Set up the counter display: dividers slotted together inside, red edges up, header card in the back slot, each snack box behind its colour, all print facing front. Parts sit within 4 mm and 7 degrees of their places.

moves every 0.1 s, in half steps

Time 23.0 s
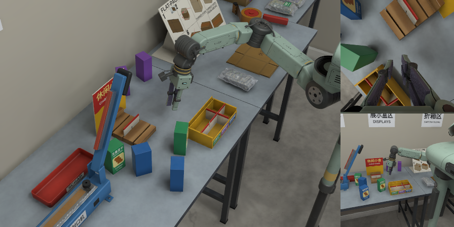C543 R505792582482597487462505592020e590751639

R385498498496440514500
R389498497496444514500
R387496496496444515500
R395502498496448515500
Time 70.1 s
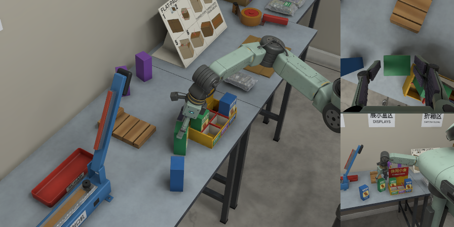C543 R515794551471595506518500598078e598751608

R500510500
hold
hold
R500500500500498500479
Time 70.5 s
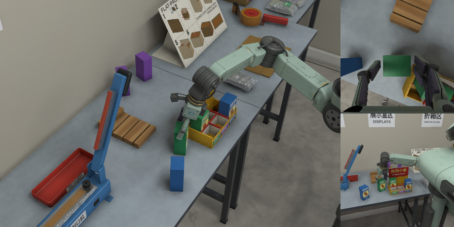C543 R515795551471595506518500598078e598751609

hold
R500500500500500500500
hold
hold
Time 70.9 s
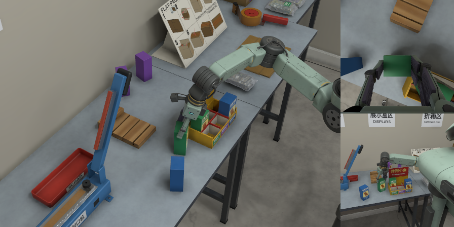C543 R515795551471595506518500598060e598752609

hold
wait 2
R500486500
R500468500
R501440498
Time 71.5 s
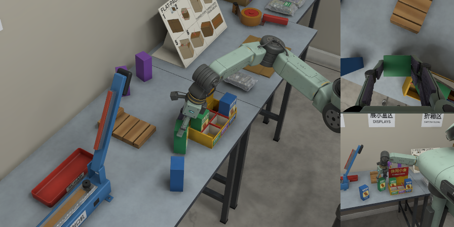C543 R515792551471595506518500598059e598750608

R502420499
R509406498e497460487
R518408496
R528412495500502500500
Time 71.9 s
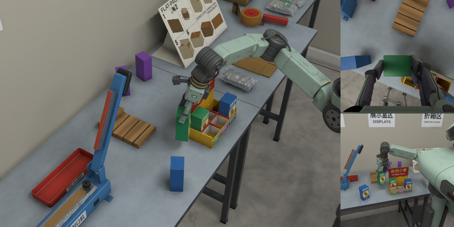C543 R517775551471595506518500598059e598741606

R542420497500506500500
R552440508500514500500
R556464522501522498500
R559482533501528498500
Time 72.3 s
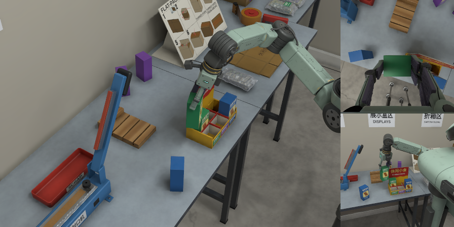C543 R526760552471595508525500597059e604733607

R562490538500532500500
R564494540500534500500
R560498539500534500500
R543512526500524500500
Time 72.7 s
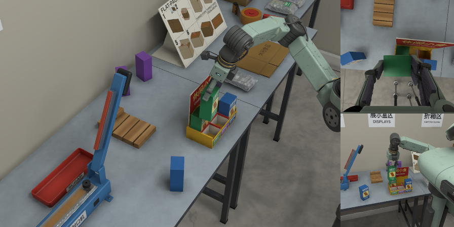C543 R541758561474595515550500587059e616730613

R523524515502512501500e517514515
R509520506
R501508502501502498500
hold
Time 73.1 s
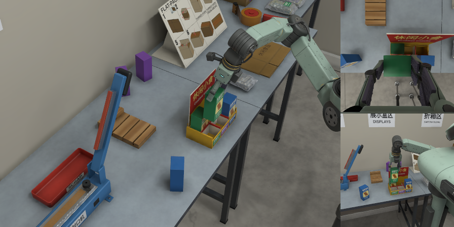C543 R544762563475595517555499584059e618732615

hold
R501520496
R503542497
R501560498
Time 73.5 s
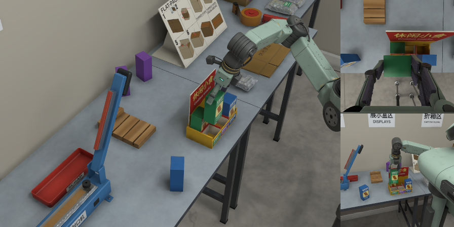C543 R544765562475595517555499584059e618734616

R500568500
R500562500
R500550500
R500542500
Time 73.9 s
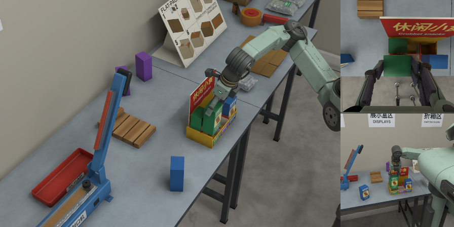C543 R544780562475595518555499584059e618740618

R502546499
R500550500
R500552500e500532508
R500540500
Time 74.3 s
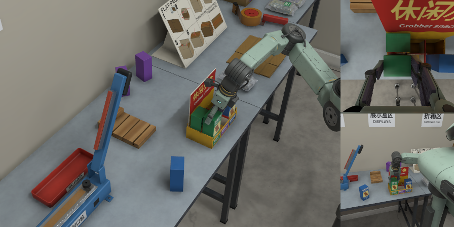C543 R544789562475595518555499584059e618746619

R501524498
R502510499
R500502500
hold
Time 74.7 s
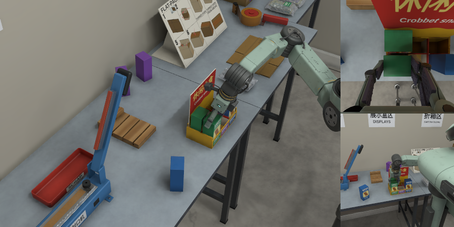C543 R544794562475595517555499584059e618747620

hold
R500502500500500500508
hold
hold
